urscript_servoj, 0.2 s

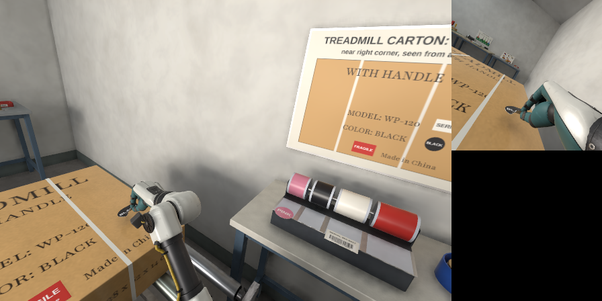R joints 40 8 102 19 -60 1, 689 -231 107, 58 19 -79, 80 4 60, 0, tips 14 39 125, 17 50 125, 7 45 64, -10 42 58, -22 41 52. Torso joints 241. Base. Head -42 16. Camera 129 -66 526, 67 -64 -37, -66 -74 9
servoj([0.6960, 0.1452, 1.7757, 0.3317, -1.0514, 0.0092])
rq_move(255)
set_thumb([0.014, 0.039, 0.125])
set_index([0.017, 0.050, 0.125])
set_middle([0.007, 0.045, 0.064])
set_ring([-0.010, 0.042, 0.058])
set_little([-0.022, 0.041, 0.052])
set_torso([0.241])
set_base([0.000, 0.000, 0.0000])
set_head([-0.7342, 0.2798])

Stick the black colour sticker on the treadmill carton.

servoj([0.7453, 0.1274, 1.6844, 0.3248, -1.1386, -0.0093])
set_thumb([0.014, 0.047, 0.123])
set_index([0.018, 0.043, 0.123])
set_ring([-0.011, 0.042, 0.057])
set_little([-0.021, 0.040, 0.053])
set_base([0.000, 0.000, 0.0005])
set_head([-0.7359, 0.2798])
